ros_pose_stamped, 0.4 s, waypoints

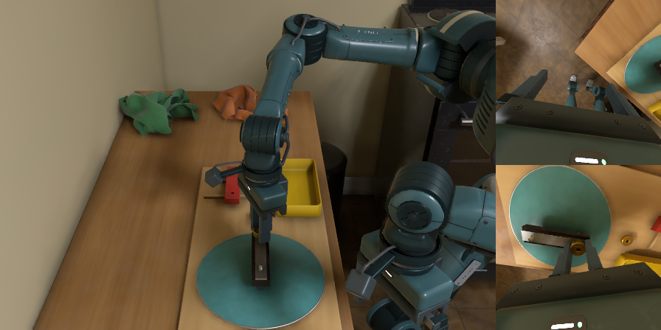R 525 -167 90, 1 0 -100, -6 -100 0, 25. L 514 174 193, 0 0 -100, 0 -100 0, 110. Base. Camera 874 495 752, -36 -74 -57, -90 44 -1
right_pose: {position: {x: 0.5252, y: -0.1667, z: 0.0902}, orientation: {x: 1.000, y: -0.028, z: 0.004, w: 0.002}}
right_gripper: {position: 0.0253}
left_pose: {position: {x: 0.5136, y: 0.1741, z: 0.1929}, orientation: {x: 1.000, y: 0.000, z: 0.000, w: 0.000}}
left_gripper: {position: 0.1100}
base: {forward: 0.0000, left: 0.0000, turn_left: 0.000}

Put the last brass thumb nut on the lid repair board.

right_pose: {position: {x: 0.5250, y: -0.1668, z: 0.0976}, orientation: {x: 0.981, y: 0.196, z: 0.005, w: 0.003}}
right_gripper: {position: 0.0194}
left_pose: {position: {x: 0.5137, y: 0.1743, z: 0.1928}, orientation: {x: 1.000, y: 0.000, z: 0.000, w: 0.000}}
base: {forward: -0.0002, left: -0.0002, turn_left: 0.000}
